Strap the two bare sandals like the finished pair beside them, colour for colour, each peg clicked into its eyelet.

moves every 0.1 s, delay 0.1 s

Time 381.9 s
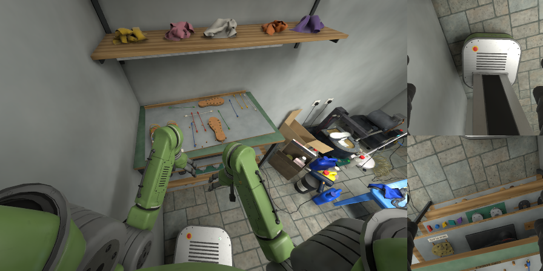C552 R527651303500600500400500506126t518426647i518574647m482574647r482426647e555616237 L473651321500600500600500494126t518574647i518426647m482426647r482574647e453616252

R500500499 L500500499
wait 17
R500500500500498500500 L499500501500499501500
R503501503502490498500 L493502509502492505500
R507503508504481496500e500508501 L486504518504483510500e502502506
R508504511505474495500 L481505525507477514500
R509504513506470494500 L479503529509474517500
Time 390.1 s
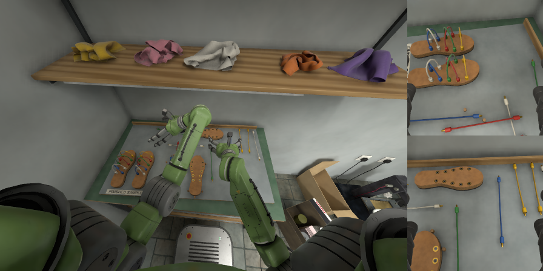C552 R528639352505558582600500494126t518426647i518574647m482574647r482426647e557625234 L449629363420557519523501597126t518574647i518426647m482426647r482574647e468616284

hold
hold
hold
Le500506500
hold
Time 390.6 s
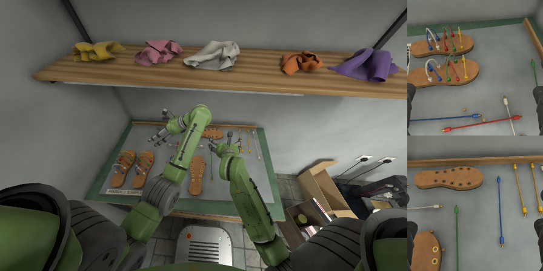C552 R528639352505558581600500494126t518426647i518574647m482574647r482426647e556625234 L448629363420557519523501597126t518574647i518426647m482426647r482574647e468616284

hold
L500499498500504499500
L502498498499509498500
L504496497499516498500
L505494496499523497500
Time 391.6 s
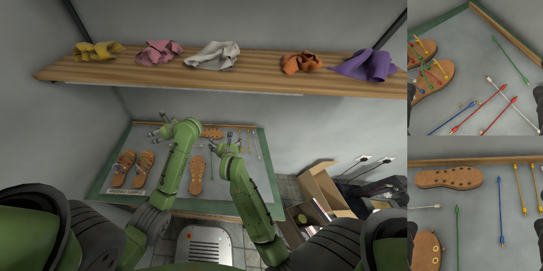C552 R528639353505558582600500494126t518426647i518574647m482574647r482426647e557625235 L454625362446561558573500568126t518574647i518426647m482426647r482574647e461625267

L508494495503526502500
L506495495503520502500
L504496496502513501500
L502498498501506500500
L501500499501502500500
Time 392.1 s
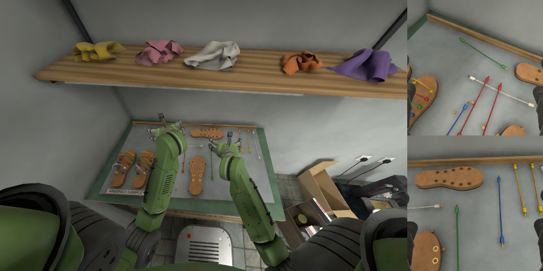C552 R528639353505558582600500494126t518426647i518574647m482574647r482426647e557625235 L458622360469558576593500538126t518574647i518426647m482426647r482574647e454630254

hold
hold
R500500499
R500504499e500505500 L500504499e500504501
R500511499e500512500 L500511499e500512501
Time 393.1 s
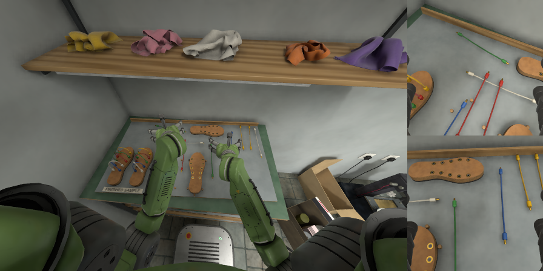C552 R528641353505558582600500494126t518426647i518574647m482574647r482426647e557624235 L458624360470557576593500537126t518574647i518426647m482426647r482574647e454629253

R500521498e500523500 L500521499e500523501
R500520499e500523500 L500520499e501522502
R500514499e499520502 L500514499e501519503
R500506499 L500506499
hold
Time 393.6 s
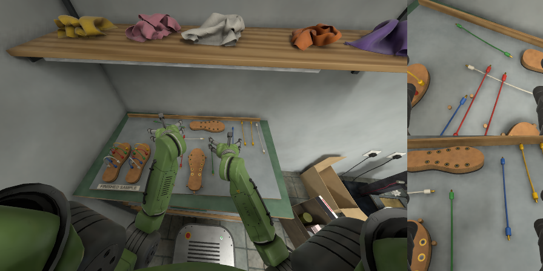C552 R528639352505558582600500494126t518426647i518574647m482574647r482426647e557624235 L458622360470557576593500537126t518574647i518426647m482426647r482574647e454630253

hold
R500501499
hold
R501501500499500500500t500503500i500497500m500497500r500503500
R507503504496500501500t500508500i500492500m500492500r500508500e495502506
R515506509491500502500t500512500i500488500m500488500r500512500e490503514
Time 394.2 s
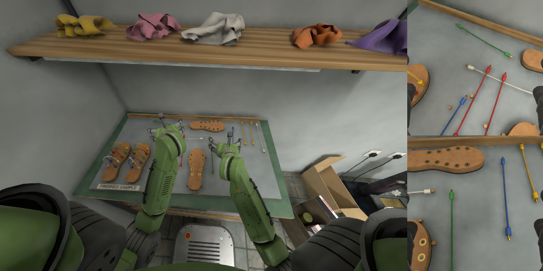C552 R528639353505558581600500494126t518427647i518573647m482573647r482427647e556625235 L458623360470557576593500537126t518574647i518426647m482426647r482574647e454630253

R528511517484500504500t500511500i500489500m500489500r500511500e486500527
R539515524479500505500t500508500i500489500m500489500r500511500
R546518528478500505500t500506500i500489500m500489500r500511500
R548519529478501505500t500505500i500489500m500489500r500511500
R548520528479501505500t500505500i500489500m500489500r500511500
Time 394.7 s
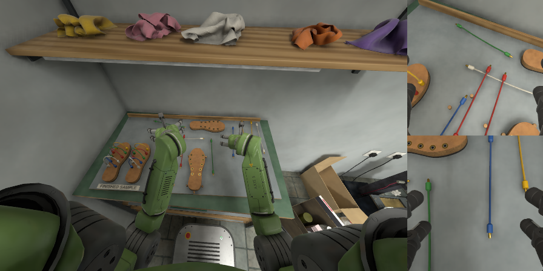C552 R543646362500579562600505493099t518442647i518556647m482556647r482444647e551623251 L458622360470557576593500537126t518574647i518426647m482426647r482574647e454630253

R548520527480501504500t500507500i500489497m500489497r500511497
R547523526480501503500t500508500i500489493m500489493r500511493
R545524526480501503500t500509500i500488487m500488487r500512487
R541526523480501503500t500509497i500488486m500488486r500512486
R536528520481501502500t500509493i500489490m500489490r500511490
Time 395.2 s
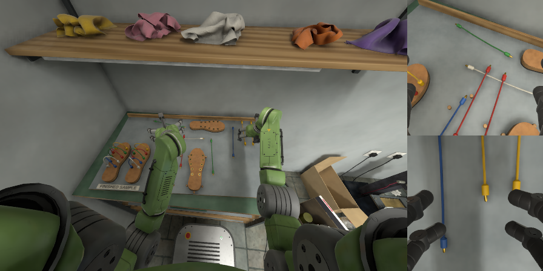C552 R567659375494596529599510489070t518452647i518538641m482538641r482462641e558613283 L458622360470557576593500537126t518574647i518426647m482426647r482574647e454630253

R529526517483501502500t500508490i500490495m500490495r500510495
R521520512487501501500t500510488i500490499m500490499r500510499e516483543 Le500499501
R512513507492501500500t500511490i500495500m500495500r500505500e510492528 Le500498501
R504507502t500509494i500495500m500495500r500505500
Rt500507497i500496500m500496500r500504500
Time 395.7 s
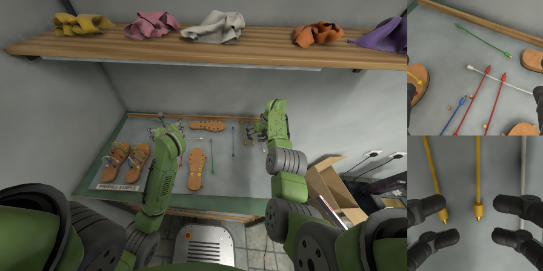C552 R581670382489599502598511485039t518468634i518523631m482523631r482477631e568602306 L458622359470557576593500537126t518574647i518426647m482426647r482574647e453629252

Rt500507499i500496500m500496500r500504500
Rt500506500 L499500499
Rt500505500
Rt500504500
R499500500t500501499i500497499m500497499r500503499
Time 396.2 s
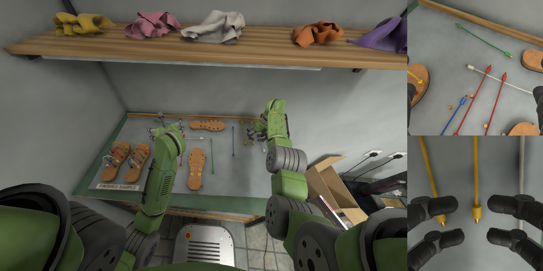C552 R581670383490600502598510484025t518478631i518519631m482519631r482481631e568602307 L458621360470557576593500537126t518574647i518426647m482426647r482574647e454629252

Rt500504497i500491496m500491496r500509496
Rt500501500i500500499m500501500r500499500
Ri500502501m500502501r500498501
Ri500505502
hold
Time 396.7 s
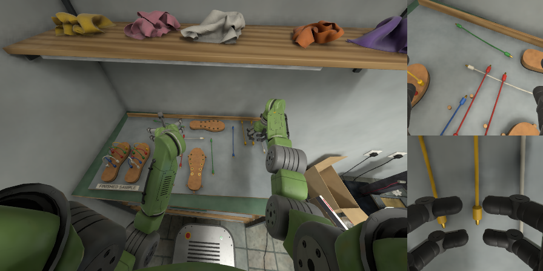C552 R581670383490600502598510484018t518481630i518516629m482516630r482484630e568602307 L458621360470557576593500537126t518574647i518426647m482426647r482574647e454629252

R500502500m500501500r500499500
R500506501
R500512502
R500517502
R499518502
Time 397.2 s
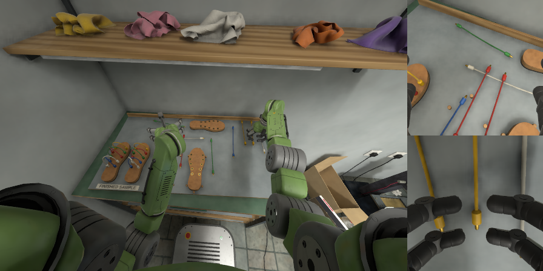C552 R581673384490600502598510485021t518481631i518518630m482518631r482482631e568602308 L458621360470557576593500537126t518574647i518426647m482426647r482574647e454629252

R499515501500501500500
R499511500
R499506499
hold
hold
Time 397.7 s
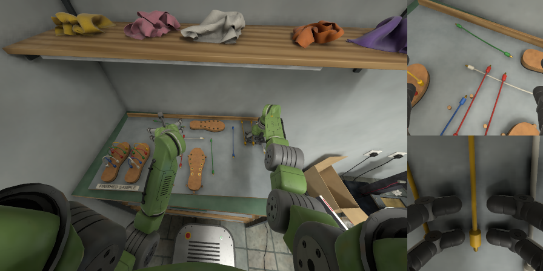C552 R581680385490600501598510484021t518481631i518518630m482518630r482482631e568604310 L458622360470557576593500537126t518574647i518426647m482426647r482574647e454629252

Rt500503500i500498501m500498501r500502500
Rt500506500i500496501m500495501r500505500
Rm500495500
R499501499t500504500i500495500m500495500r500505500
Rt500503500i500495500m500495500r500505500
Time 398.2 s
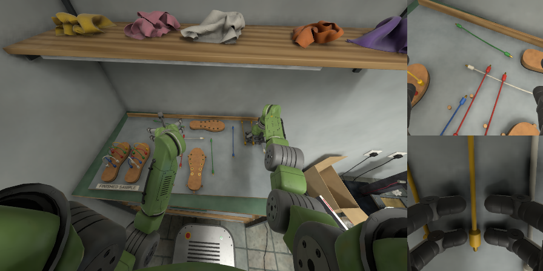C552 R581680385490600502598510484014t518486631i518516631m482515631r482485631e568604310 L458621360470557576593500537126t518574647i518426647m482426647r482574647e454629252

Rt500503500i500495500m500495500r500505500
Rt500503500i500495500m500500501r500500499
Rt500504500i500495500m500501500r500499500
Rt500504500i500495500
Rt500504500i500495500
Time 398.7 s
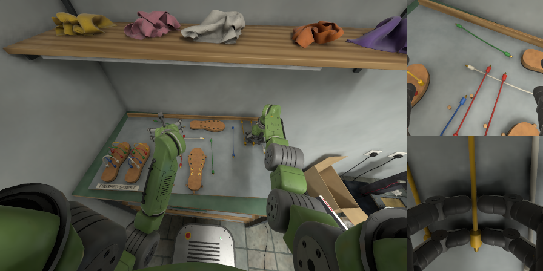C552 R581680385490600501598510484003t518490631i518509631m482513631r482487631e568604310 L458622360470557576593500537126t518574647i518426647m482426647r482574647e454629252

Rt500504500i500495500
Rt500505499i500494499
Rt500505496i500493495m500493497r500507496
Rt500515487i500477482m500477485r500523484
Rt500524477i500466466m500467471r500533470
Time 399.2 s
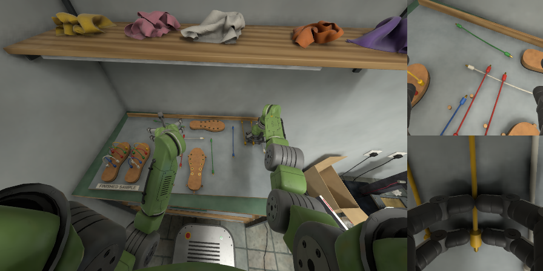C552 R581680385490600502598510484000t518493632i518508632m482513630r482487631e568604310 L458621360470557576593500537126t518574647i518426647m482426647r482574647e454629253

Rt500526474i500463461m500465466r500535466
Rt500525476
Rt500525476i500464462m500466467r500535467
hold
hold
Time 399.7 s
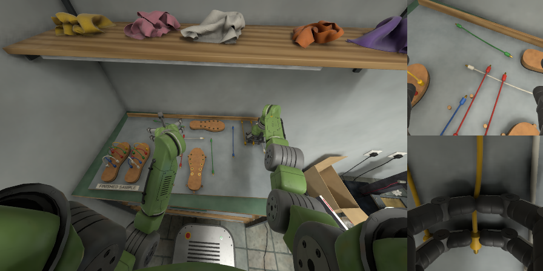C552 R581680385490600502598510484000t518494630i518507630m482510629r482490629e568604310 L458621360470557576593500537126t518574647i518426647m482426647r482574647e454629252

Ri500464463
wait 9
R499499499
R499494498
R499488499
R496478499504504499500
R490471498509509499500
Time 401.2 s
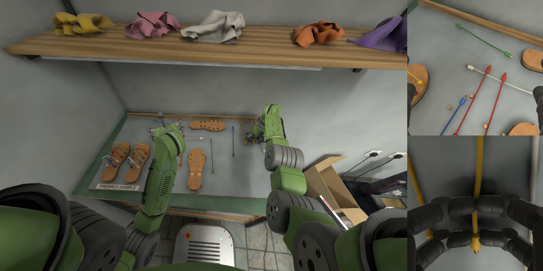C552 R581678385490600501598510483000t518494630i518507630m482510629r482490629e568604309 L458622360470557576593500537126t518574647i518426647m482426647r482574647e454629252

R480469495515517498500
R471470492520523498500
R463471488524525500500
R458472485525526502500
R454474481526525504500
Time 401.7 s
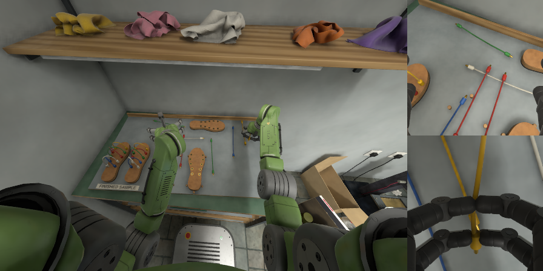C552 R570664383498595531589516458000t518494630i518507630m482510629r482490629e559616288 L458621360470557576593500537126t518574647i518426647m482426647r482574647e454629252

R452476480526524506500
R451477478526522508500
R451478477526520509500
R451481476526518510500
R451482476526517511500
